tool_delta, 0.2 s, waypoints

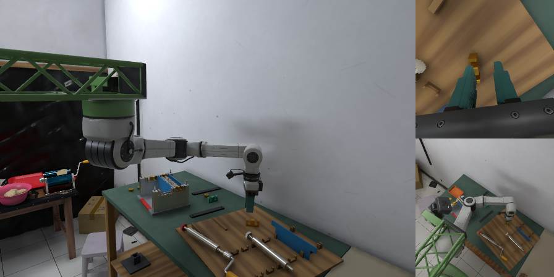R 190 489 957, 0 100 0, 4 0 100, 29. Base. Camera 569, 1 21 98, 100 -4 0

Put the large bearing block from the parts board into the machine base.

R485481503500500507500
